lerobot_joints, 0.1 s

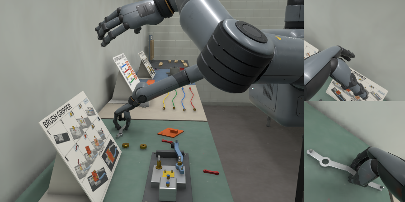R joints 29 70 -49 64 70 -31 22, 603 -598 17, -1 0 -100, 96 -27 -1, 22, tips 17 28 124, 25 67 125, 6 67 125, -13 40 66. L joints 77 57 -33 119 -127 89 -54, 540 2 500, 49 -68 -55, -80 -60 4, 96, tips 17 13 122, 29 -106 123, 6 -107 125, -18 -107 121. Torso joints 685. Base. Camera 444 855 505, 1 -97 -23, -100 -1 0
{"right_j1.pos": 29.4, "right_j2.pos": 69.9, "right_j3.pos": -49.0, "right_j4.pos": 64.0, "right_j5.pos": 69.9, "right_j6.pos": -30.7, "right_j7.pos": 21.6, "right_grip.pos": 23, "right_thumb_x.pos": 16.8, "right_thumb_y.pos": 27.9, "right_thumb_z.pos": 123.9, "right_index_x.pos": 25.3, "right_index_y.pos": 66.7, "right_index_z.pos": 124.9, "right_middle_x.pos": 5.6, "right_middle_y.pos": 66.9, "right_middle_z.pos": 124.8, "right_ring_x.pos": -13.1, "right_ring_y.pos": 40.0, "right_ring_z.pos": 66.4, "left_j1.pos": 76.5, "left_j2.pos": 57.2, "left_j3.pos": -33.3, "left_j4.pos": 118.8, "left_j5.pos": -127.0, "left_j6.pos": 88.7, "left_j7.pos": -54.2, "left_grip.pos": 100, "left_thumb_x.pos": 16.8, "left_thumb_y.pos": 12.6, "left_thumb_z.pos": 122.0, "left_index_x.pos": 29.1, "left_index_y.pos": -106.0, "left_index_z.pos": 123.5, "left_middle_x.pos": 5.6, "left_middle_y.pos": -106.9, "left_middle_z.pos": 124.6, "left_ring_x.pos": -18.0, "left_ring_y.pos": -107.0, "left_ring_z.pos": 121.0, "t1.pos": 684.8, "forward.pos": 0.0, "left.pos": 0.0, "turn_left.pos": 0.0}

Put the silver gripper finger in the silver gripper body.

{"right_j1.pos": 29.4, "right_j2.pos": 69.9, "right_j3.pos": -49.0, "right_j4.pos": 64.0, "right_j5.pos": 69.9, "right_j6.pos": -30.7, "right_j7.pos": 21.6, "right_grip.pos": 13, "right_thumb_x.pos": 16.8, "right_thumb_y.pos": 33.9, "right_thumb_z.pos": 123.9, "right_index_x.pos": 24.3, "right_index_y.pos": 60.7, "right_index_z.pos": 124.9, "right_middle_x.pos": 5.6, "right_middle_y.pos": 60.9, "right_middle_z.pos": 124.8, "right_ring_x.pos": -13.2, "right_ring_y.pos": 40.1, "right_ring_z.pos": 66.2, "left_j1.pos": 76.6, "left_j2.pos": 57.2, "left_j3.pos": -33.3, "left_j4.pos": 118.8, "left_j5.pos": -127.0, "left_j6.pos": 88.7, "left_j7.pos": -54.2, "left_grip.pos": 100, "left_thumb_x.pos": 16.8, "left_thumb_y.pos": 12.6, "left_thumb_z.pos": 122.0, "left_index_x.pos": 29.1, "left_index_y.pos": -105.9, "left_index_z.pos": 123.5, "left_middle_x.pos": 5.6, "left_middle_y.pos": -106.9, "left_middle_z.pos": 124.6, "left_ring_x.pos": -18.0, "left_ring_y.pos": -107.0, "left_ring_z.pos": 121.0, "t1.pos": 684.8, "forward.pos": -0.2, "left.pos": 0.0, "turn_left.pos": 0.0}
